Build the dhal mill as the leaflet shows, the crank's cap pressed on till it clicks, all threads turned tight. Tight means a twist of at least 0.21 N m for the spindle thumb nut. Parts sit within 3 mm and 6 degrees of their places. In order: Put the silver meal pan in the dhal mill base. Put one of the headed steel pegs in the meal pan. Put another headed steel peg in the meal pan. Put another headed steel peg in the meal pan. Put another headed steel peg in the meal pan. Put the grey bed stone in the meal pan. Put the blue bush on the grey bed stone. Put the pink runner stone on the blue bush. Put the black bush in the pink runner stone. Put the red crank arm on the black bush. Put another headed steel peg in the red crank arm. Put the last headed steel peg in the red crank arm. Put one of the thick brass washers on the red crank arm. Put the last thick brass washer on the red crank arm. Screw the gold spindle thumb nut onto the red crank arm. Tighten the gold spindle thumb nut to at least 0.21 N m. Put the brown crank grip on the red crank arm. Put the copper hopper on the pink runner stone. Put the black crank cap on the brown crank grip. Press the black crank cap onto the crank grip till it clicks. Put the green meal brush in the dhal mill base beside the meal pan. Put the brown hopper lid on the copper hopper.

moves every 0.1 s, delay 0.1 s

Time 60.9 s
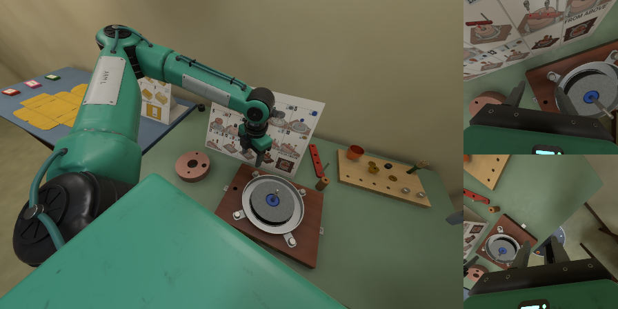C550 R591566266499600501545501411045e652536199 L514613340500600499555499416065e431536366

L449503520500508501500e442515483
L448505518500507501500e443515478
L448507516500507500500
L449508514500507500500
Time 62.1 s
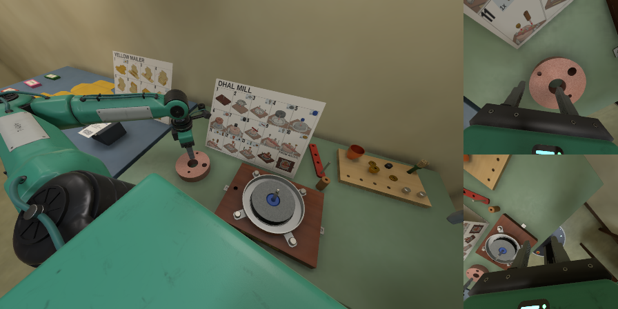C550 R591566266500600501545501411045e652536200 L457624358501600499528499404065e368560328

hold
hold
L500499499
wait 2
L500498498
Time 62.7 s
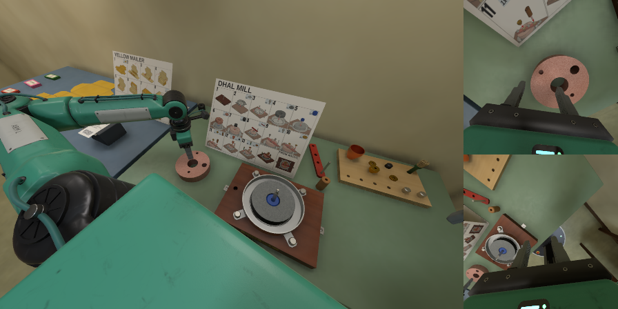C550 R591566266500600501545501411045e652536200 L456624358500600499528499404065e368560328

hold
hold
hold
L501509499
L501519499
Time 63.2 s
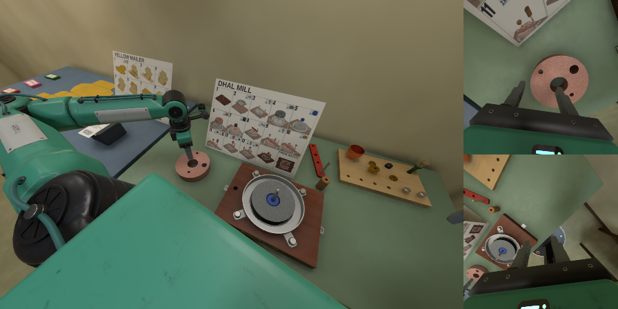C550 R591566266500600501545501411045e652536200 L456624357500600499528499404065e368560328

L500524499
L500520499
L500512499500500500500
hold
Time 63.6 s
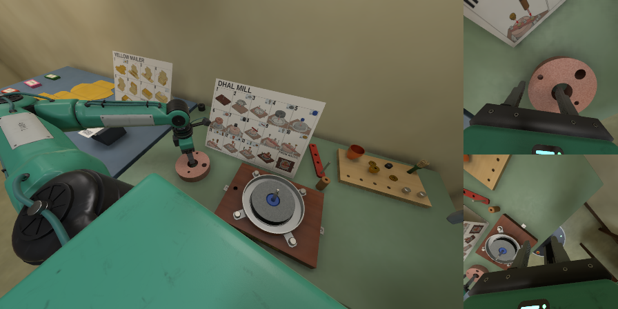C550 R591566266500600501545501411045e652536200 L457632357500600499528499404065e369560330

hold
hold
L500499499500500500460
L500499499500500500460
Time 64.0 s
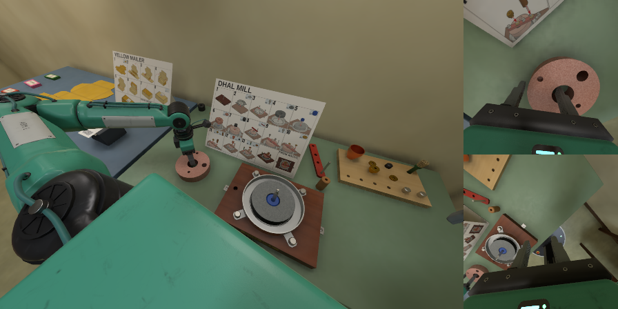C550 R591566266500600501545501411045e652536200 L457634357500600499528499404063e370560330

L500499499500500500460
L500499499500500500490
L501493498500500500490
L503483496500500500490
L510472491500495500500
